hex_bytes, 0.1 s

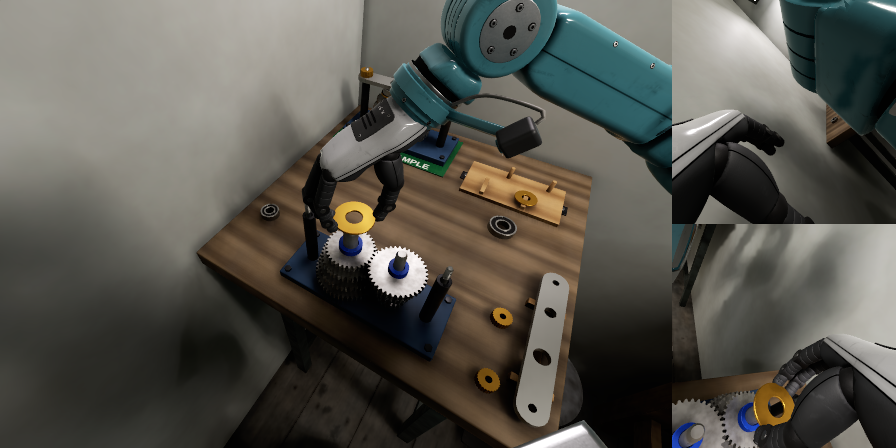R 22 279 251, 0 100 0, -99 0 -14, 43, tips 15 17 124, 24 74 126, 6 74 125. L -359 226 -131, 10 88 47, -20 48 -86, 96, tips 15 12 123, 21 -106 124, 4 -106 125. Base. Head -16 50. Camera 432, 0 76 65, 100 0 0

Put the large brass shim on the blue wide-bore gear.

7FF801817800800800B50800800800800800800800800800800800800800800800000800800800800800800800800800800800800800800
